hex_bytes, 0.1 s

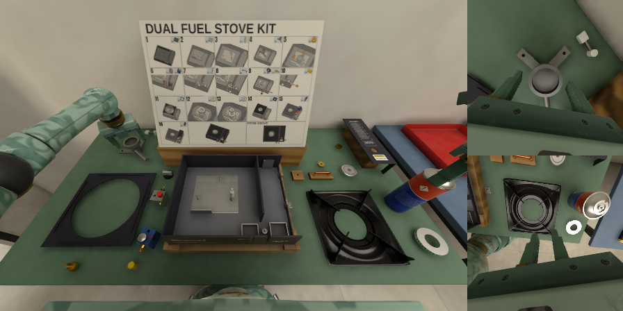R 430 289 184, 0 100 0, 94 0 34, 24. L -421 478 479, -10 98 17, 86 0 50, 84. Base. Head 0 50. Camera 546, 0 76 64, 100 0 0

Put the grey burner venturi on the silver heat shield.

800800800800800800C747FB7F381B8008008003C8800800800800800
